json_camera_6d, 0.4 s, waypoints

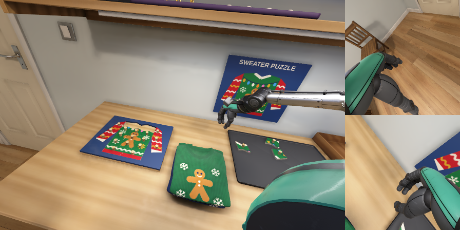R 240 41 671, -10 82 57, -19 -58 80, 22, tips 15 28 124, 24 65 125, 7 66 126, -9 40 66, -22 39 59. L -588 338 3, -8 82 57, 85 35 -40, 96, tips 15 12 123, 21 -106 124, 4 -106 125, -13 -107 122, -28 -104 102. Base. Head -34 27. Camera 495, 8 -83 -56
{"right": {"position": [0.240, 0.041, 0.671], "rotation": [-0.977, 0.024, -0.211, -0.186, -0.576, 0.796], "gripper": 0.022, "thumb": [0.015, 0.028, 0.124], "index": [0.024, 0.065, 0.125], "middle": [0.007, 0.066, 0.126], "ring": [-0.009, 0.040, 0.066], "little": [-0.022, 0.039, 0.059]}, "left": {"position": [-0.588, 0.338, 0.003], "rotation": [0.525, -0.448, 0.723, 0.848, 0.352, -0.397], "gripper": 0.096, "thumb": [0.015, 0.012, 0.123], "index": [0.021, -0.106, 0.124], "middle": [0.004, -0.106, 0.125], "ring": [-0.013, -0.107, 0.122], "little": [-0.028, -0.104, 0.102]}, "base": [0.000, 0.000, 0.000], "head": [-0.595, 0.469]}

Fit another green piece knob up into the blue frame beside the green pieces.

{"right": {"position": [0.396, 0.053, 0.678], "rotation": [-0.995, -0.065, -0.072, -0.023, -0.564, 0.825], "gripper": 0.022, "thumb": [0.015, 0.028, 0.124], "index": [0.024, 0.066, 0.126], "middle": [0.007, 0.066, 0.126], "ring": [-0.009, 0.040, 0.066], "little": [-0.021, 0.039, 0.059]}, "left": {"position": [-0.588, 0.338, 0.003], "rotation": [0.525, -0.448, 0.724, 0.848, 0.352, -0.397], "gripper": 0.096, "thumb": [0.015, 0.012, 0.123], "index": [0.021, -0.106, 0.124], "middle": [0.004, -0.106, 0.125], "ring": [-0.013, -0.107, 0.122], "little": [-0.028, -0.104, 0.102]}, "base": [0.000, 0.000, 0.000], "head": [-0.595, 0.470]}
